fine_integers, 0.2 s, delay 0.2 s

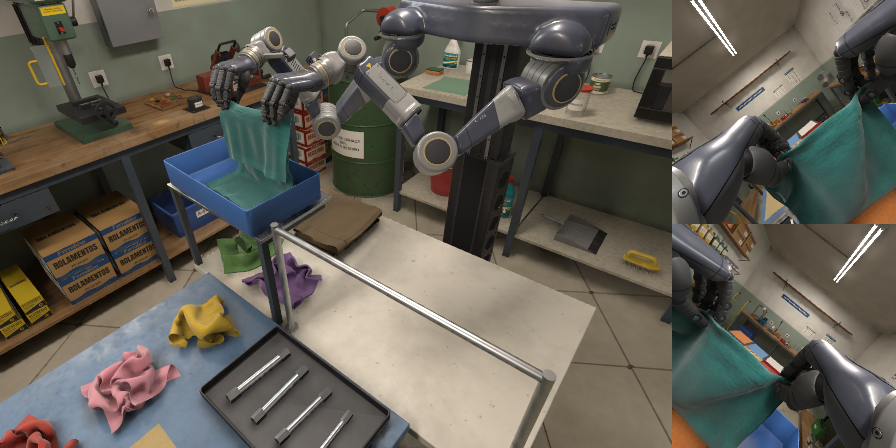R 563 -377 517, 56 18 -81, 77 26 58, 0, tips 16 39 124, 17 55 126, 5 52 127, -12 51 120, -28 49 109. L 552 -216 516, 57 -12 -81, -80 16 -58, 0, tips 16 -41 123, 22 -57 126, 3 -55 125, -13 -49 122, -27 -51 109. Base. Camera 1056 517 845, -55 -59 -58, -71 71 -5
56254,-37704,51691,15696,21804,6989,8,1625,3874,12377,1666,5515,12606,509,5248,12669,-1193,5105,11977,-2787,4940,10897,55192,-21606,51630,-16886,20681,-6639,44,1637,-4056,12287,2174,-5700,12594,314,-5498,12520,-1267,-4926,12177,-2729,-5130,10933,0,0,0

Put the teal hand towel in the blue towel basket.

52921,-37948,48346,16155,22392,6231,0,1893,6560,11160,1927,3715,11893,510,4169,12115,-1195,5110,11975,-2778,4937,10898,51832,-21808,48398,-17345,21239,-5906,0,1863,-6393,11179,1993,-3968,11870,415,-4643,12117,-1267,-4969,12176,-2724,-5125,10933,-4,1,0
